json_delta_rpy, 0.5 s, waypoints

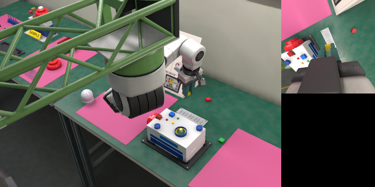R 751 249 141, 2 14 -99, 100 -7 1, 19. Base. Camera -32 -544 1068, 43 64 -64, 78 -61 -8

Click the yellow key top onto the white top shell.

{"arm": {"position": {"x": -130.0, "y": -59.9, "z": 0.2}, "rotation": {"roll": -0.4, "pitch": 0.6, "yaw": 11.7}, "grip": 0.09}, "base": {"forward": 0.1, "left": -0.2, "turn_left": 0.0}}
